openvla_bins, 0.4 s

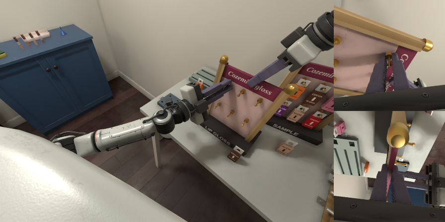R 272 -93 461, -29 36 89, -73 52 -45, 9. L 210 -90 514, 85 -47 24, -35 -84 -42, 13. Base. Head 28 49. Camera 557, 0 -66 -75

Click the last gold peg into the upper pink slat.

128 128 128 128 128 128 1 134 123 132 128 128 128 0 128 128 128 128 128
